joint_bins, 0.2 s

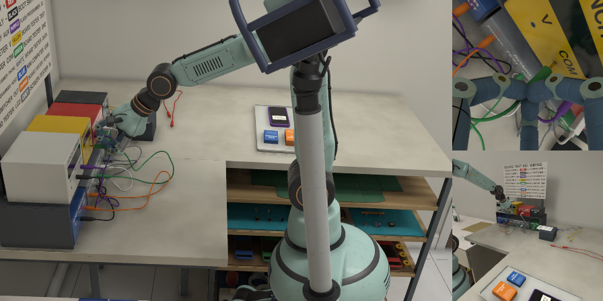R joints -13 -7 113 0 25 56, 497 116 1003, 58 17 -79, 62 -73 30, 1, tips 0 -8 133, 6 4 130, -7 7 134. Torso joints 114. Base. Camera -117 1117 1683, 24 -83 -51, -95 -31 6

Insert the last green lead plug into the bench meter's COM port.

128 128 127 128 128 128 0 128 132 124 123 125 123 134 125 122 128 128 128 128
